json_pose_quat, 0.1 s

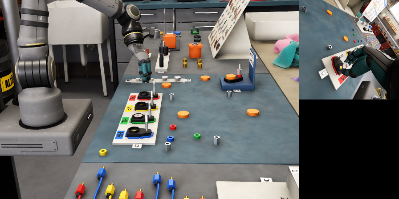R 373 112 69, 0 1 -100, 39 -92 -1, 18, tips 13 22 104, 20 52 105, 6 53 105. Base. Camera 504 -1091 469, -9 93 -37, 100 8 -4
{"arm": {"position": [0.373, 0.112, 0.069], "rotation": [0.005, -0.980, -0.197, 0.000], "gripper": 0.018, "thumb": [0.013, 0.022, 0.104], "index": [0.020, 0.052, 0.105], "middle": [0.006, 0.053, 0.105]}, "base": [0.000, 0.000, 0.000]}

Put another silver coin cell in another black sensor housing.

{"arm": {"position": [0.373, 0.098, 0.057], "rotation": [0.001, -0.985, -0.171, -0.003], "gripper": 0.003, "thumb": [0.013, 0.029, 0.102], "index": [0.019, 0.049, 0.104], "middle": [0.005, 0.049, 0.104]}}
